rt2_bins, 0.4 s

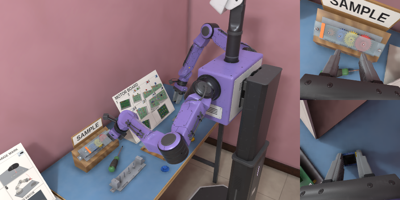R 507 -207 18, 12 32 -94, 94 -35 0, 31. L 448 464 135, 62 16 -77, 25 -97 0, 45. Base. Camera -429 1110 987, 57 -64 -51, -76 -65 -4

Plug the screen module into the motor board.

0 125 129 151 128 128 80 196 128 128 128 128 128 128 133 128 128 128
